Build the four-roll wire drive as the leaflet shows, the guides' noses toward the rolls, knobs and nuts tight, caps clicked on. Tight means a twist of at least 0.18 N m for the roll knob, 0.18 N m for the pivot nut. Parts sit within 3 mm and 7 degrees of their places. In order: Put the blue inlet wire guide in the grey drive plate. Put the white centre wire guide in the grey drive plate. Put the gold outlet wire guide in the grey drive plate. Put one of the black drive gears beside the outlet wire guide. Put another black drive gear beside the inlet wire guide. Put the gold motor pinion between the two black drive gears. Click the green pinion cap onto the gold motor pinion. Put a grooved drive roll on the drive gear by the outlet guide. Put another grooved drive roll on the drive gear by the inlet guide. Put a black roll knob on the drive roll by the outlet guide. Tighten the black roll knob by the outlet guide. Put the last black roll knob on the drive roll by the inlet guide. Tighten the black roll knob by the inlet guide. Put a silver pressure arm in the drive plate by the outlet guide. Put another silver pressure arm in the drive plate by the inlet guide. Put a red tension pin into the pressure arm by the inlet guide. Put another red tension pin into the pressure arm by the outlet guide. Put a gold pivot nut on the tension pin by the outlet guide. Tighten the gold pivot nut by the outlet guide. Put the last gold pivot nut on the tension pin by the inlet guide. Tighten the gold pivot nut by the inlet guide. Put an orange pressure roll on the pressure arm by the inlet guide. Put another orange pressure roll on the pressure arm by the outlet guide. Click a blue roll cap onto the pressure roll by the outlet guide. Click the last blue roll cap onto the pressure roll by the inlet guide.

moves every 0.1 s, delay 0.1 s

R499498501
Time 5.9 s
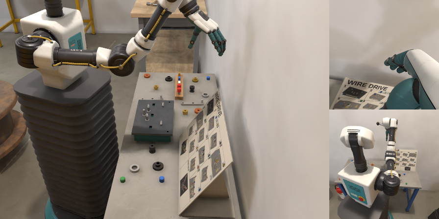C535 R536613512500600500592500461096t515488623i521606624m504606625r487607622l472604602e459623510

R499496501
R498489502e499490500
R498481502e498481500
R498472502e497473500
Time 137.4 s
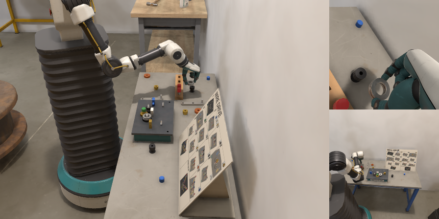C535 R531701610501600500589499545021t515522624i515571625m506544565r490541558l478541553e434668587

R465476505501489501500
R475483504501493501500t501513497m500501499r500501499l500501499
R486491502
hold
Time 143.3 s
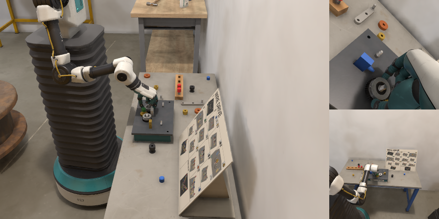C535 R479705553500600500600500509025t515519624i515574626m506545563r490543556l478542551e382670575

Rt500497500i500504500m500498507r500499504l500499503
Rm500498508r500498507l500499504
Rm500500506r500500504
Rr500500504l501498504
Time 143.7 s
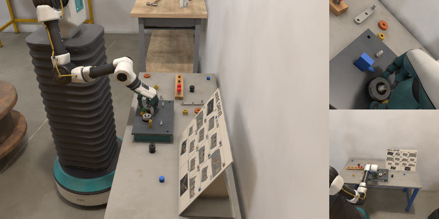C535 R479705553500600500600500509030t515516624i515578626m506543571r490541562l478541555e382670575

R500496501m500500502
R500488500r500500502l501499503
R500478497501501500500m500500501r500500502
R501470487501504500500
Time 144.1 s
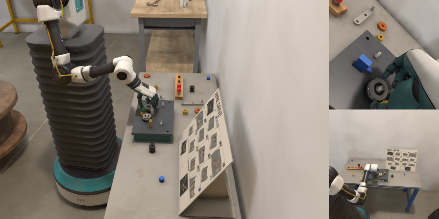C535 R479702553500600500600500509030t515515624i515578626m506543574r490541565l479539559e382670574

R502468475500507500500r500499501
R504477462500511500500
R504489454500514500500
R504500455500514500500
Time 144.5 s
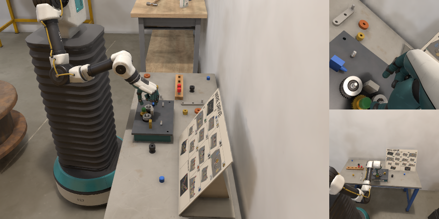C535 R480693544500600500600500500030t515515624i515578626m506544574r490540566l479539559e383666564

R503505461500512500500
R502509472500508500500
R501510482499504499500
R500507492
